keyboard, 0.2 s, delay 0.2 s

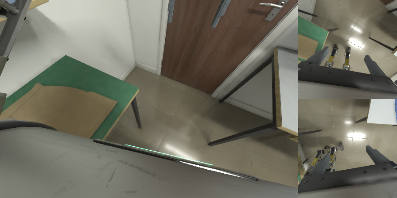R 457 206 126, 0 100 0, 98 0 -21, 110. L 119 154 341, 0 100 0, 98 0 -21, 110. Base. Head 12 60. Camera 1317, 0 87 50, 100 0 0

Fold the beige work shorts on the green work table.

B 0 0 1.4
